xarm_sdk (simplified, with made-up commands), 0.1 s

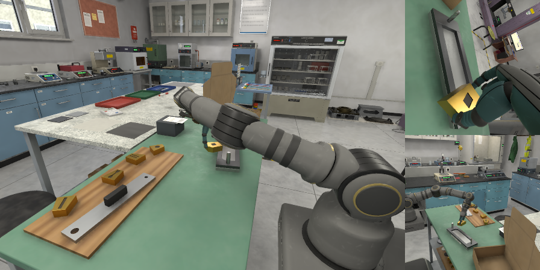R 432 -303 884, -15 14 -98, -73 -68 1, 34, tips 14 7 105, 14 69 105, 5 38 53. Base. Camera 249 396 1224, 29 -88 -39, -95 -32 2
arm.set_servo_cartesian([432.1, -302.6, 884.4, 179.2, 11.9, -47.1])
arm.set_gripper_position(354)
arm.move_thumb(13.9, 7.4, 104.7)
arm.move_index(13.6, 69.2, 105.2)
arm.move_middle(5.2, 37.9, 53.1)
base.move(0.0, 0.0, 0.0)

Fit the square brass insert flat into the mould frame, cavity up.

arm.set_servo_cartesian([419.1, -308.1, 885.9, 179.2, 11.9, -59.6])
arm.set_gripper_position(193)
arm.move_thumb(14.9, 29.5, 101.6)
arm.move_index(14.9, 48.3, 101.7)
arm.move_middle(5.2, 38.0, 53.1)
base.move(0.2, 0.0, 0.0)
